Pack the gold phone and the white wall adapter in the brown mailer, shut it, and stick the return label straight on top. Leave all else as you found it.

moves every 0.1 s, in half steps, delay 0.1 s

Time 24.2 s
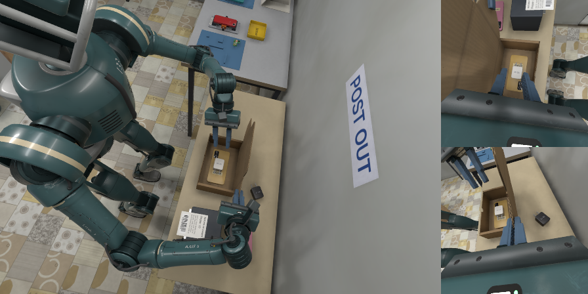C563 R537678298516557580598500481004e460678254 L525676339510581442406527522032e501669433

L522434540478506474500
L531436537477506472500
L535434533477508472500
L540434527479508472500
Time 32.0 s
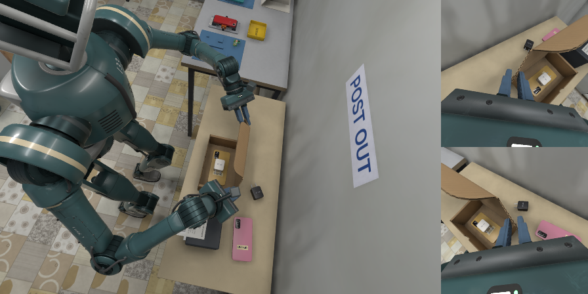C563 R535678298562567540556497417014e446687252 L548678361544567440418503443014e488671453

R493500507500534506500 L490500493502464504500
R495502509499534504500 L490502493502464504500
R493502510499534504510 L493500493502466504511
R493500510502532504500e520500516 L493500493502470504500
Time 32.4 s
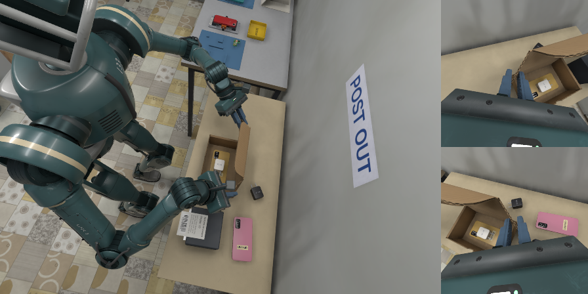C563 R533678300568570522532498405014e448688256 L545678361556570455436502423013e490674448

R495500509502528504500e520490502 L493500493500472503500
R495500509501524501500e518484495 L491500495500476503500
R496500513500522500500e520482494 L491500492499478501500
R495500526500518500500e526482502 L485502478499482501500e519498465
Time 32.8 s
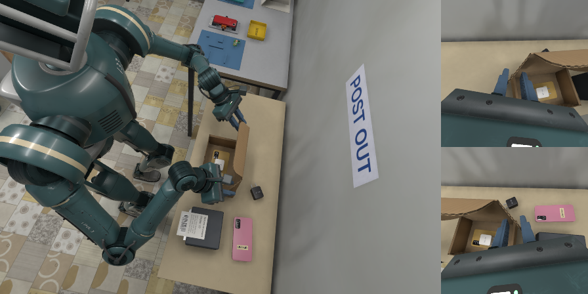C563 R532678301570571507510499401024e452687257 L544678360563571468454501411025e493677440

R496502540500514500500e533484512 L479502464501486501500e530486462
R500502547500508500500e537480513 L483502457501492501500e533480462
R506502544e534478510 L490502458e527480468
R506502528e521486506 L495502473e515488481
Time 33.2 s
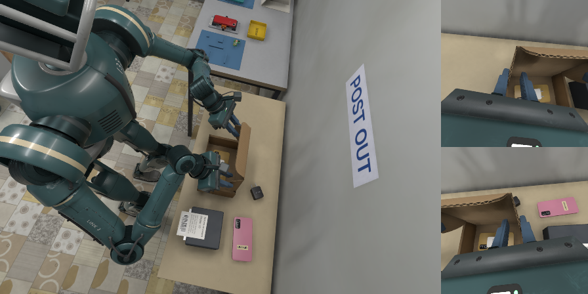C563 R531678308571570498499499400024e458683258 L540678353566571476465501406025e498675433

R502502510e506494500 L497502492e503496497
R494500489501492501500e489488473 L498502511500508500500
R488500475500484503500e476476444 L498502526500516500500
R484502471499476501503e463478437 L494502533501524501500
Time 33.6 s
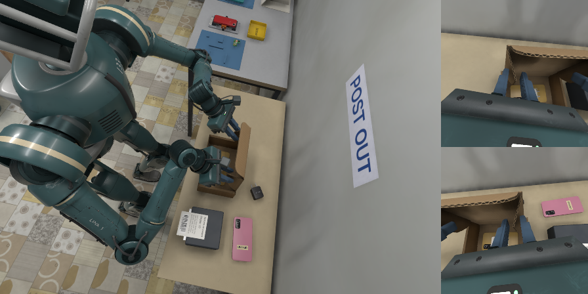C563 R531678311571571500500499400024e460680257 L540678351566570475463501407025e500673432

R481502474499470499500 L490502531501528501500
R480500478499468499500 L490502529501530499500
R482500481499468499500 L491502524500530497500
R485502481500468497500 L492500523499532499500
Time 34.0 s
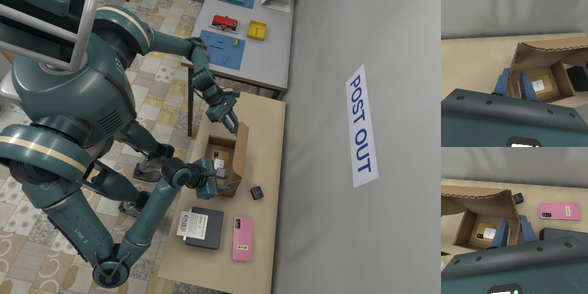C563 R527678305569571514521498402027e451676244 L538678358560571462445502416024e494670446

R487500476501468496540 L495500526497532497540
R488500475504472501540 L498500526497534494540
R489500473507480507540 L499500524497536492540
R491498475512492517539 L505498518495534490540
